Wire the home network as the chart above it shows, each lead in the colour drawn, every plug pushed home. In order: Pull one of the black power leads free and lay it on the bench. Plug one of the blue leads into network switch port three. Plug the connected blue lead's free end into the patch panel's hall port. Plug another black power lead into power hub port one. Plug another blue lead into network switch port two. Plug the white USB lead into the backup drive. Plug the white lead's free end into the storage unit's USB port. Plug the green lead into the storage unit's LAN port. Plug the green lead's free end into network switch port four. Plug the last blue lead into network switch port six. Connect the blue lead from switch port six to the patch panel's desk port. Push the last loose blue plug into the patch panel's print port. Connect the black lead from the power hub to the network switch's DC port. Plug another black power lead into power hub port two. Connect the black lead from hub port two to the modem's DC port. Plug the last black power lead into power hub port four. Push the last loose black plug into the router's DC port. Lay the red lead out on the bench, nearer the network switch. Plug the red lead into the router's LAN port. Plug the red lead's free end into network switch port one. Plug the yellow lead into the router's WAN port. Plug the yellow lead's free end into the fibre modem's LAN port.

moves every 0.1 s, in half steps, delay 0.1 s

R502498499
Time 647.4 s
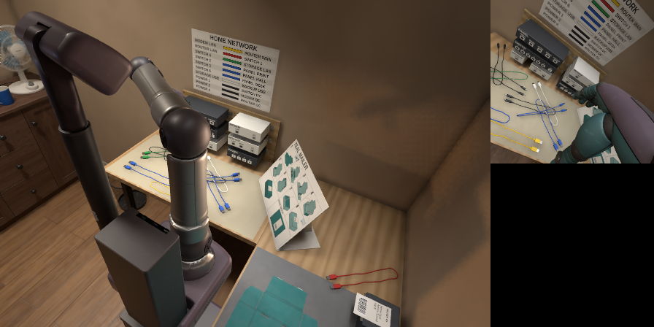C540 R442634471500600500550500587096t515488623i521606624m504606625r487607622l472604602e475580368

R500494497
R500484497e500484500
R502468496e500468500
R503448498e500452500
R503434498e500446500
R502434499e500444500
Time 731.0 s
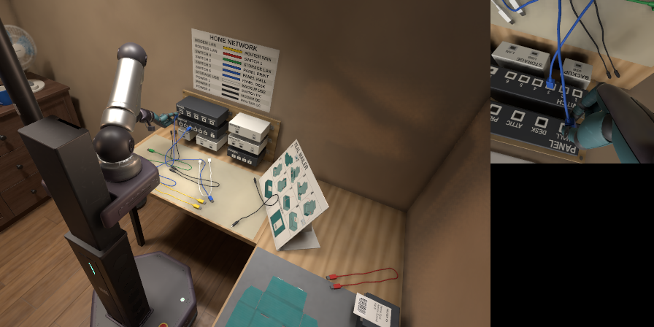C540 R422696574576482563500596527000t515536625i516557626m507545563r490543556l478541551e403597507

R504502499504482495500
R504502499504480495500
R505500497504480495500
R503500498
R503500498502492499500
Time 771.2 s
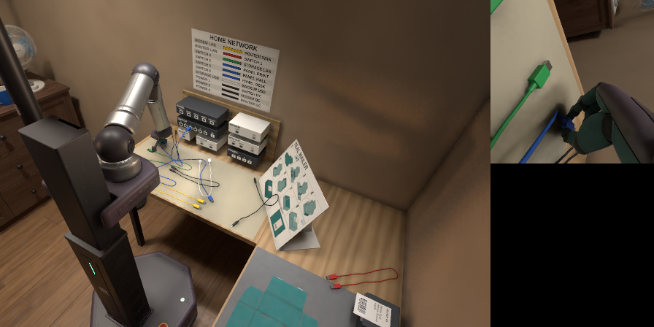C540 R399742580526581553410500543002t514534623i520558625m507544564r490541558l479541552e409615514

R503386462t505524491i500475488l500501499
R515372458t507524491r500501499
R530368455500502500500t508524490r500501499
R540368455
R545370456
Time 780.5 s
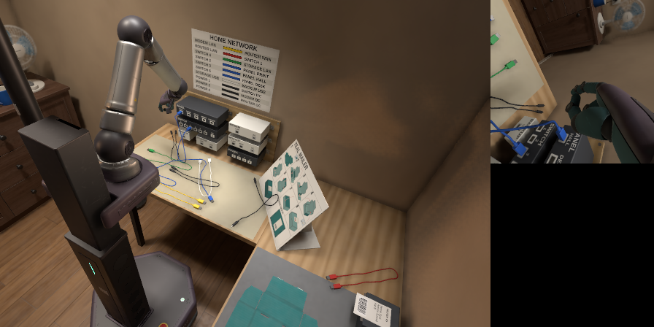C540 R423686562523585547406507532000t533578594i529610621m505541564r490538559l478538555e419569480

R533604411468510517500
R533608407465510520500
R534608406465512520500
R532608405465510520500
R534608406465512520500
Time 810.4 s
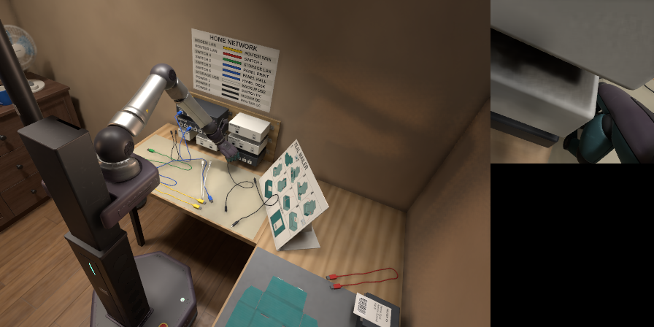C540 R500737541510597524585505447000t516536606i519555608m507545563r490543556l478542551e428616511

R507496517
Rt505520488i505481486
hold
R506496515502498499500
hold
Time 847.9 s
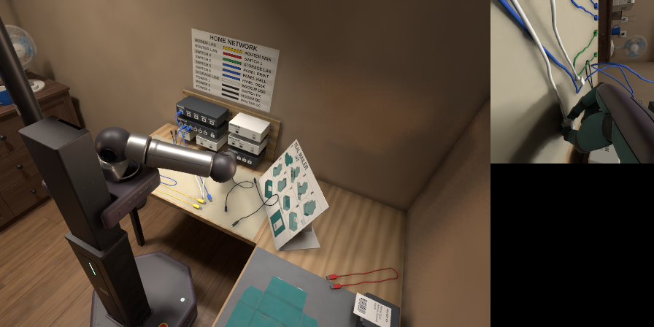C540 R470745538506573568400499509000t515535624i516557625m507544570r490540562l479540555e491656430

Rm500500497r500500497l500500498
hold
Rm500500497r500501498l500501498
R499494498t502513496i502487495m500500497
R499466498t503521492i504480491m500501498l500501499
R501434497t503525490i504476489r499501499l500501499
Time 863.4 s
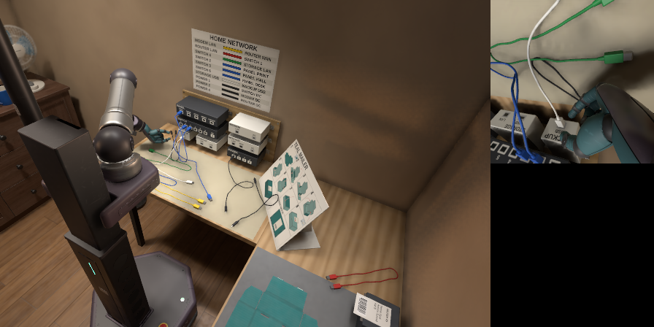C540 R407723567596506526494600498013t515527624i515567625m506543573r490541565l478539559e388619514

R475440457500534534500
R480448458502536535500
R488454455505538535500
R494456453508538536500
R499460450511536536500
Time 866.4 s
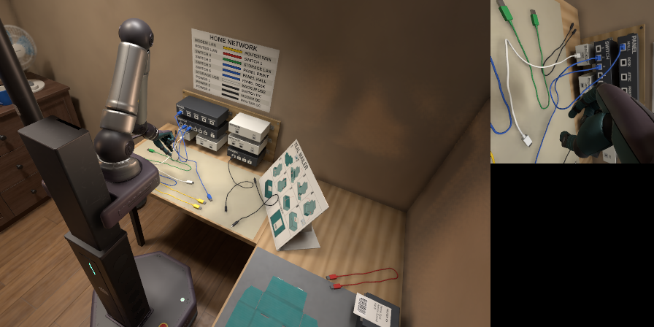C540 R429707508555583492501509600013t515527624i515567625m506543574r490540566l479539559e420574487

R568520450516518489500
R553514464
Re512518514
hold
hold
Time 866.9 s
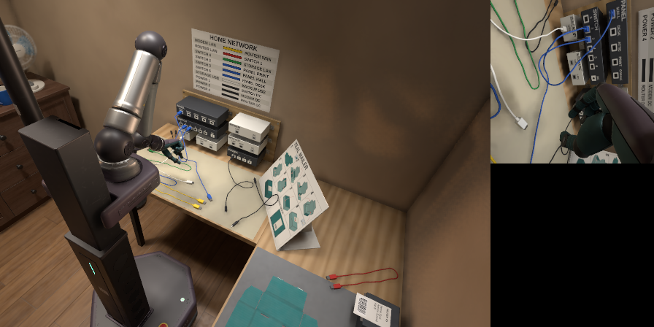C540 R440710501559581494511499599013t515527624i515567625m506543574r490540566l479539559e425582493

hold
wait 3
R503500498
hold
hold
hold
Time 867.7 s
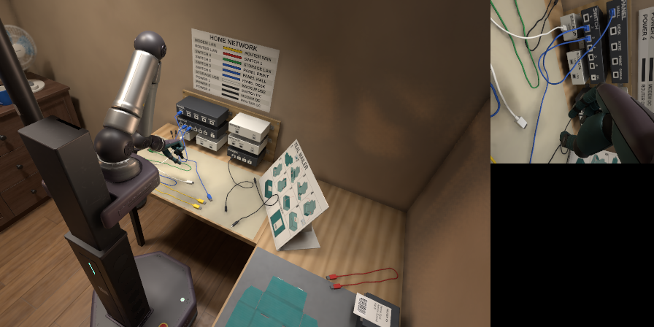C540 R440710501559581494511499599013t515527624i515567625m506543574r490540566l479539559e425582493

R502504499
R510522500501500497500
R520548501500502493500
R531582503498502487500
R536606507497504485500
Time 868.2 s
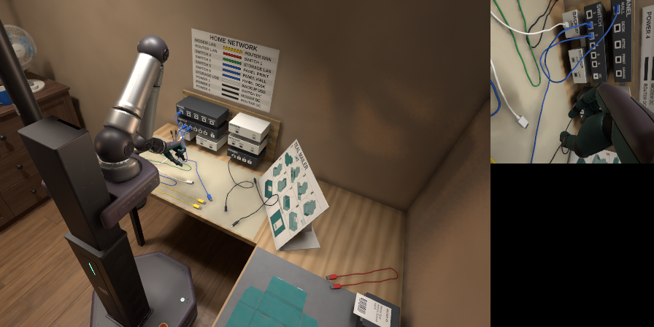C540 R443716502561579493512499599013t515527624i515567625m506543574r490540566l479539559e426590499

R529614504497504485500
R520604501498504487500
R508572497
hold
R501512497
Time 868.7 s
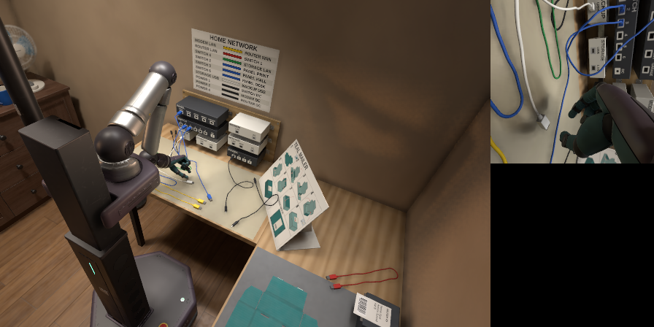C540 R447735503567573491514500599013t515527624i515567625m506543574r490540566l479539559e428614511

hold
hold
R502524499e494528509
R502548499
R502562499
R502556499
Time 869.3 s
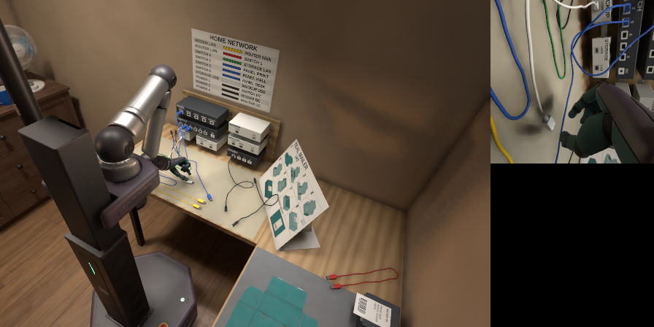C540 R447739503567573491514500599013t515527624i515567625m506543574r490540566l479539559e427621513

R501536497
hold
hold
hold
hold
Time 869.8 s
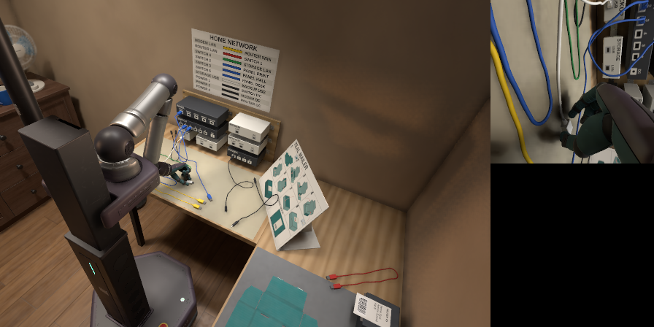C540 R447745503567573491514500599013t515527624i515567625m506543574r490540566l479539559e427626514

Rt500503500i500496500
hold
Rt500503500i500495500
Rt499503500i500495500
Ri500495500
Rt500503500i501495500
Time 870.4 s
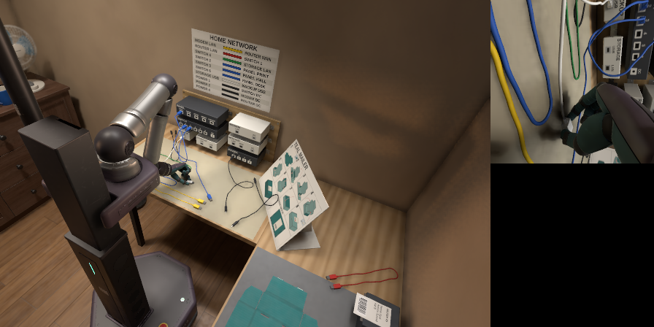C540 R447745503567573491514500599006t515531624i515560626m506543574r490540566l479539559e427626514

Rt501500500i500498499
Rt501504499i501495498m500500499r500500499
Rt501509498i502491497m500500497r500500497l501501498
Rt501511497i502490497
Rt500507498i500494498m500500497r500500497l501500497
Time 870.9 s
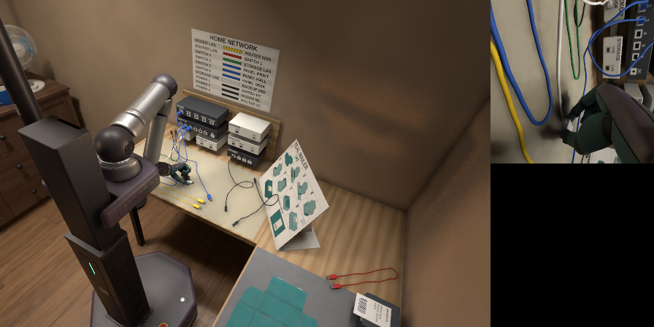C540 R447745503567573491514500599004t515532624i516558625m506543572r490540563l479540557e427626514

Ri500494498m500500497r500500497l500500498
Rm500500497r500500497l500500498
Rt500504499i500497499m500500497r500500497l500500498
Rm500500497r500501498l500501498
hold
R502494499t501505498i501495498
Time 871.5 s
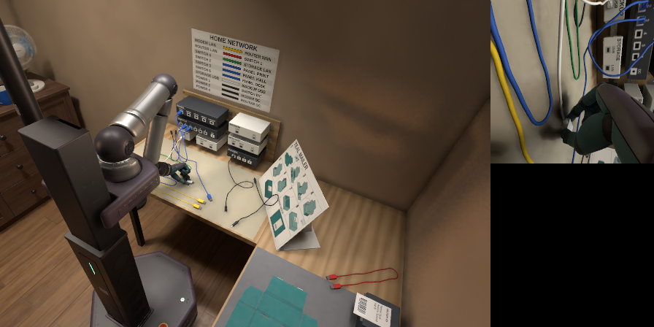C540 R447745503567573491514500599005t515532624i516559625m506544567r491541559l479540554e427626514

R502470499t501510497i501490497m500501499r499501499
R502438499t501511497i502490497m500501498l500501499
R499404498500506500500i502490497m500501498r500501498l500501498
R500386500499514498500t501511497i502489496m500500498r500501498
R501394502499526498500m500500498
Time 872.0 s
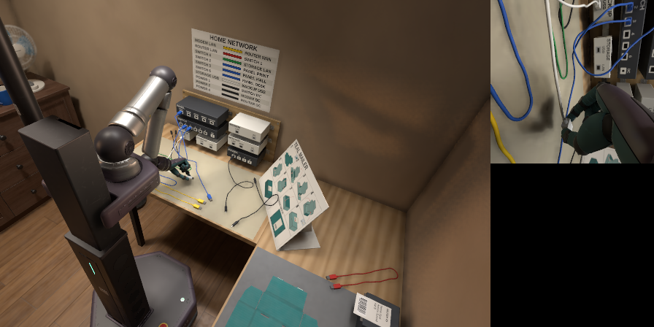C540 R447733503567573489516500599004t515532624i516558625m506545564r490542557l478542552e427612510

R502414503500538500500r500501499l500500499
R502438503500548500500
R502452503500552500500
R502460503500552500500
R502462503500552500500
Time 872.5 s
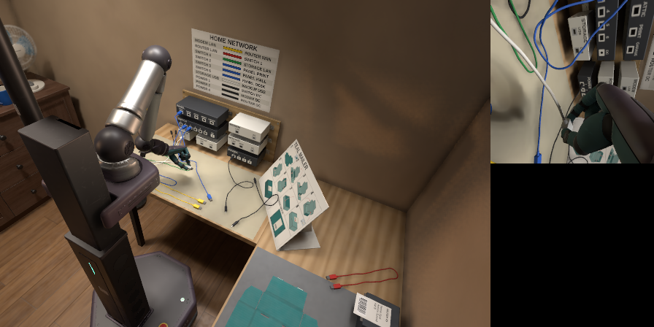C540 R447719503561573469546500589004t515532624i516558625m506545563r490543556l478542551e425594502

R502464503500552500500
R504466502500552500500
R504466502500552500500
R506464501500552500500
R506464501500552500500
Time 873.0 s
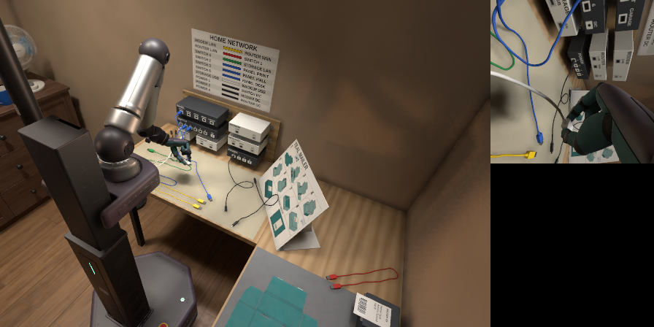C540 R447712503546573449574500567004t515532624i516558625m506545563r490543556l478542551e426588498

R506466501500552500500
R507466500500552500500
R507466500500552500500
R507464500500552500500e525492483
R507464500500552500500e526494485
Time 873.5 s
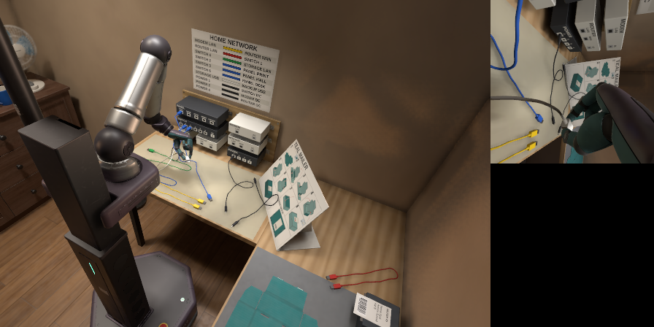C540 R448705503525573436593499536004t515532624i516558625m506545563r490543556l478542551e429585494

R506466498500552500500e527496486
R508466497500552500500
R508466497500552500500
R509466499500550500500
R509464499500552500500
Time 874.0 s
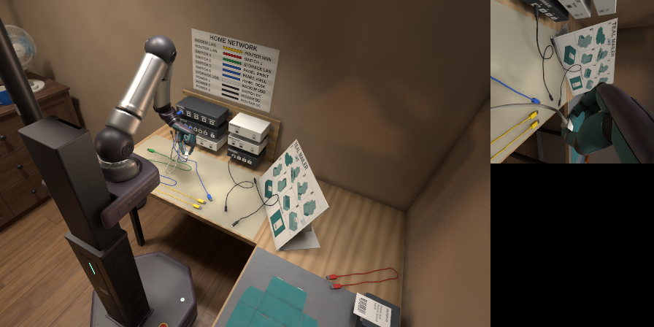C540 R448699503500573432600499500004t515532624i516558625m506545563r490543556l478542551e434584491

R509466499501552502500
R511470502501552502500
R515478504500552500500e533512494
R517494507498550501500t502511497i501490497
R518510509498552501500
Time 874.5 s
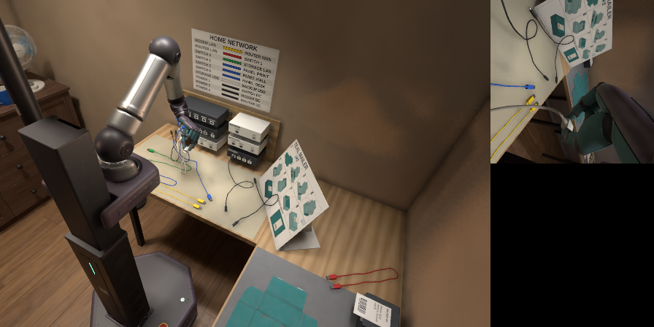C540 R449693504476573437593500464004t515532624i516558625m506545563r490543556l478542551e439585490

R517524507500552500500
R516528506500552500500
R514530503500552500500
R513530501500552500500
R511530502501550502500e542540500
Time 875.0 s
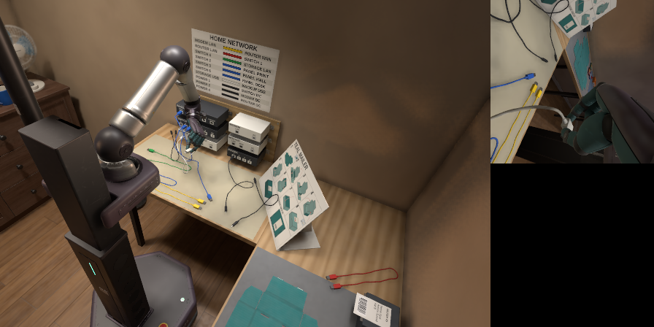C540 R452699507454573449574500433004t516533624i516559625m506545563r490543556l478542551e446592492

R513530501500550500500e544540496
R511532502500552500500
R511532502502552499500
R510532500502552499500
R510530500501552502500
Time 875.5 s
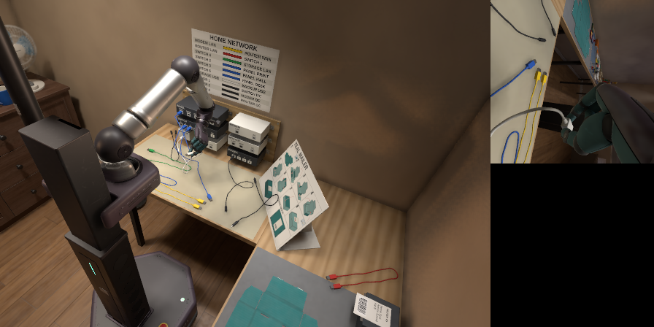C540 R453705508440573469546500411004t516533624i516559625m506545563r490543556l478542551e454600491

R510530500501552502500
R510530500501552502500
R509530499500552500500e541528479
R507530500500552500500e542528476
R507530500500552500500e539524473
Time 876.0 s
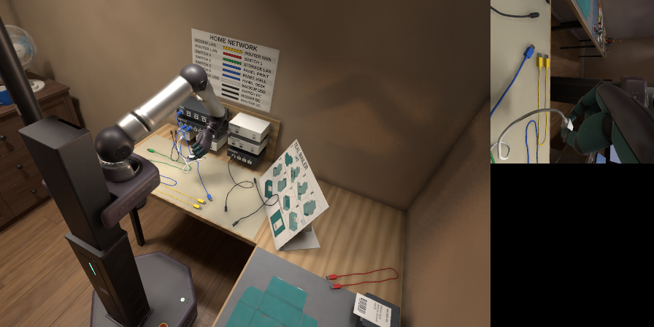C540 R455712509432573492511500401004t516533624i516559625m506545563r490543556l478542551e462605487

R506530501502552499500e538522474
R506532501502552499500
R506530501500552500500
R504530502500550500500
R505530504500552500500
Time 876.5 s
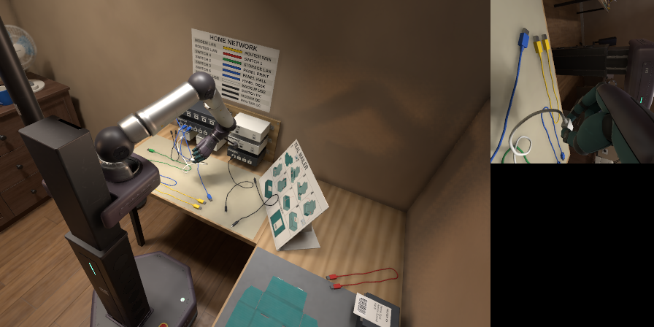C540 R456718511434573517474500403004t516533624i516559625m506545563r490543556l478542551e469609482

R502528506500552500500
R503528508500552500500
R501526509500552500500e530510462
R501526512503552501500
R500524514503552501500
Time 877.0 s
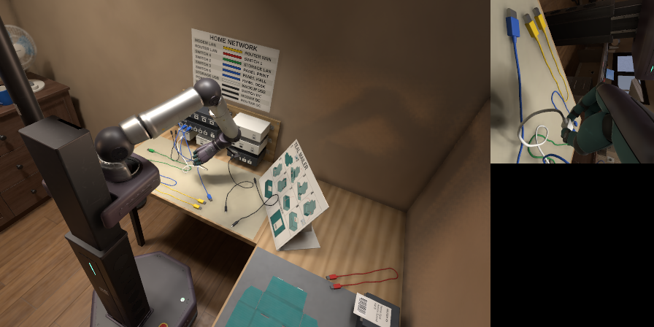C540 R457724514445573539442500419004t516533624i516559625m506545563r490543556l478542551e475611475

R499522516502552499500
R496520519500552500500
R495518521500552500500
R494516523500552500500i502489496
R495514525500552500500t501512497i502488496
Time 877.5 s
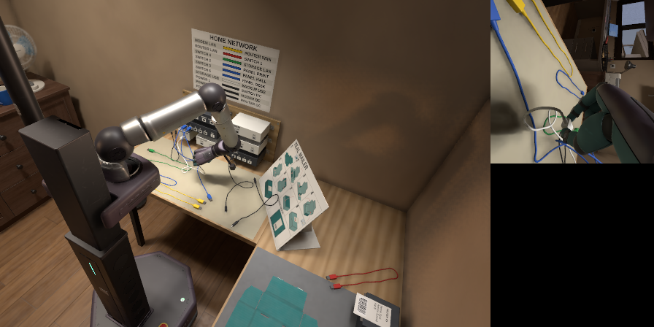C540 R457729519463573557416500445004t516533624i516559625m506545563r490543556l478542551e479612469

R494510526500550500500t501510497i502489496
R492508527502550499500t501513496i502487495e517498464
R491506528502552499500t501511496i502489496e517498461
R492504530502552499500t501512496i502489496e518500459
R490502531500552500500t501515495i502486495
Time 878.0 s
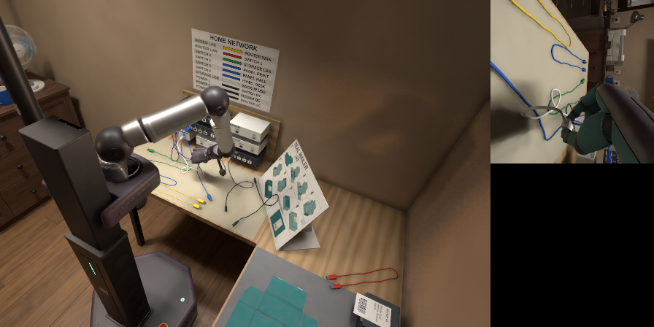C540 R457731525486573567402500479004t515532624i516558625m506545563r490543556l478542551e482612462

R490500531500552500500t502517494i503483493
R488500532500552500500t502520493i503481492
R490500531500552500500t502517494i503483493
R488500535502552499500t502515495i503486495
R489500540502550499500t502517494i503484493
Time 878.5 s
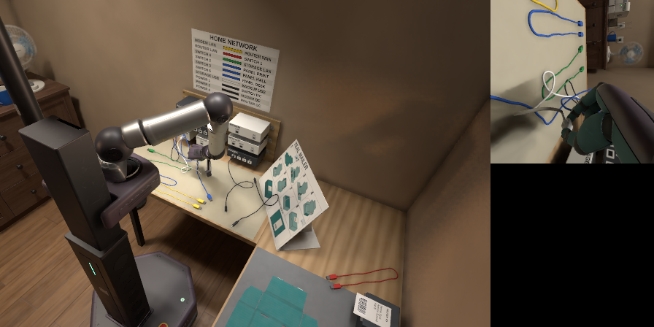C540 R456731534513573567402500519004t515533623i517558625m506545563r490543556l478542551e486614453

R487502548502548499500t502520493i503479491
R486502556500546500500t502522492i503477490
R485502574501536502500t503525490i503475488
R484502596501524502500
R485502605
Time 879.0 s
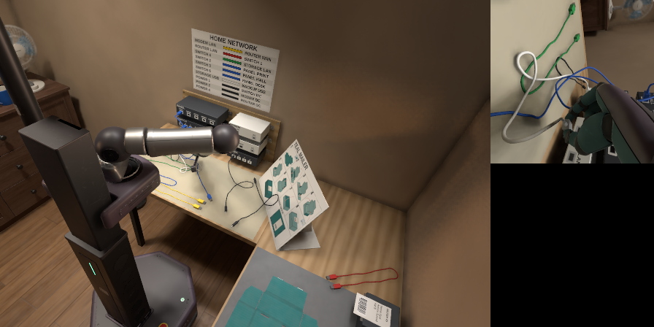C540 R454732545529573562410500543003t512533623i516557625m506545563r490543556l478542551e492639439

R483506602
R488504574
R491502540t505522492i504479491
R496498515t505520494i504481493
Rt504512497i502489496
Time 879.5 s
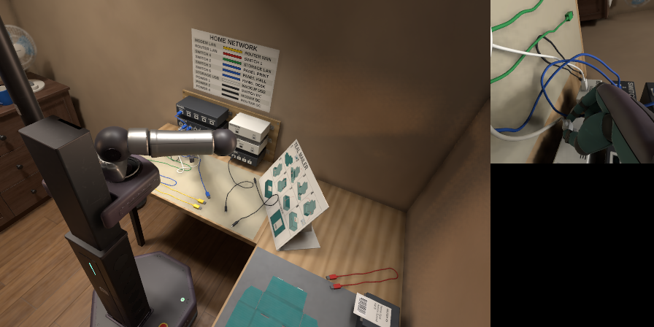C540 R452733560530573561411500545003t512533624i519557625m506545563r490543556l478542551e490644450

Ri499488496
Rt504512497
hold
hold
hold
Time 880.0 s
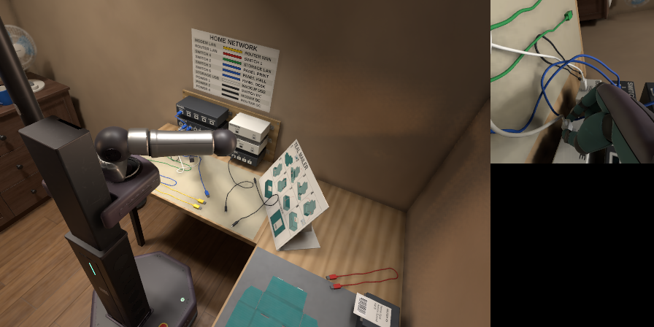C540 R452733560530573561410500545004t513532624i516558626m506545563r490543556l478542551e490644450

R496500498
hold
hold
hold
R500498500502504503500
R500498500507506507500
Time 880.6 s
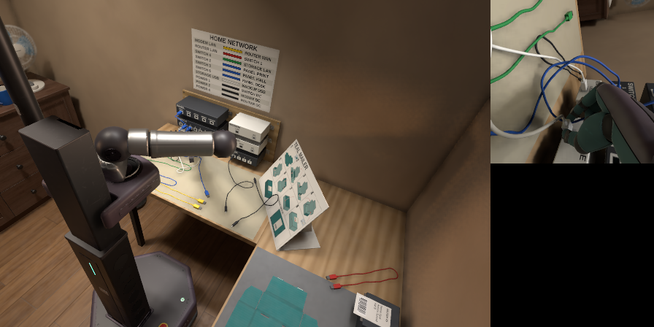C540 R452733560530573561410500545004t513532624i516558626m506545563r490543556l478542551e490645449

R500500500511510512500
R500500500514510513500
hold
hold
hold
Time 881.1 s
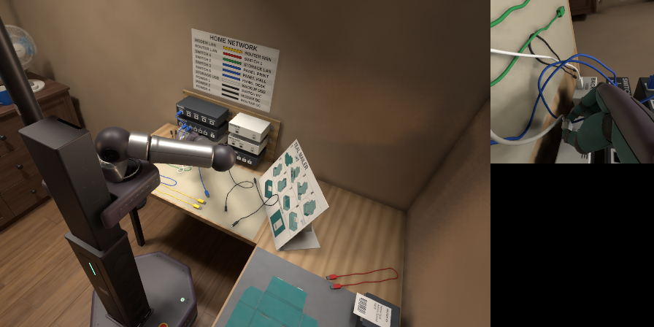C540 R452733560529571564413491549004t513532624i516558626m506545563r490543556l478542551e490657442

hold
R500500500501500502500
R503500501
R502500503503500501500
R503498505
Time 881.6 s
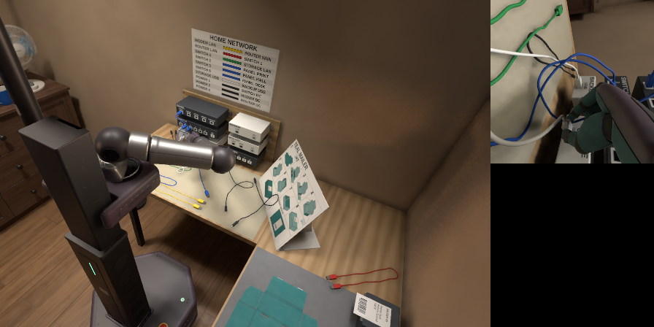C540 R452733561528571565414489549004t513532624i516558626m506545563r490543556l478542551e490656443

R505498507
R505498507
hold
Rt503516495i503484494
Rt503519494i504481493
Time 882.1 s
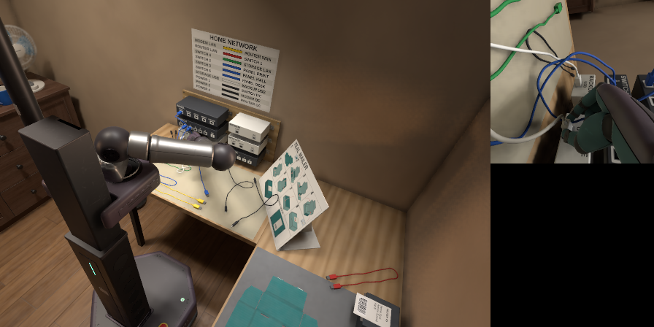C540 R453733562528570565414489549004t514532624i516558626m506545563r490543556l478542551e490655444

Rt503522492i504479491
Rt503524491i502477489
Rt504527490i503475488
Rt504528489i505474487
hold
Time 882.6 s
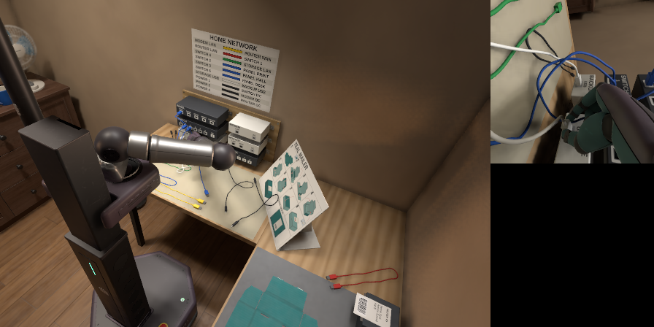C540 R453733562528570565414489549004t514532624i516556625m506545563r490543556l478542551e490655444

hold
R501500502503500498500t506535484i507468482
R502502503510498493500t506537483i507466481
R503502505507498493500
R505498507498496497500
